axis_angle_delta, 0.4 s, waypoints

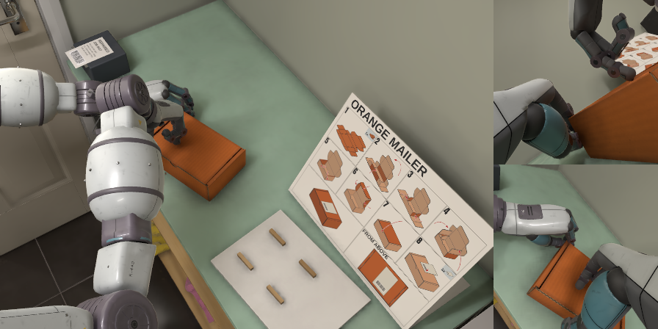R 706 -6 891, -15 -11 -98, 98 10 -16, 35, tips 21 20 153, 21 96 154, 9 55 93. L 845 76 837, 58 -49 -65, -50 42 -76, 0, tips 21 -51 153, 30 -64 155, 5 -60 154. Base. Camera 259 -704 1932, 42 40 -81, 69 -73 0

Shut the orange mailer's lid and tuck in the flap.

right position: -0.6 -0.3 2.1; rotation: -0.23 0.97 -0.02 1.3; gripper: 4.8; thumb: 0.0 -0.9 0.0; index: 0.0 1.5 0.0; middle: 0.0 0.0 0.0
left position: 0.3 3.4 1.0; rotation: 0.09 -0.97 -0.22 0.2; gripper: 0.7; thumb: 0.1 1.0 0.0; index: 0.0 -0.9 0.0; middle: 0.0 -1.5 0.1
base: 0.0 0.0 0.0
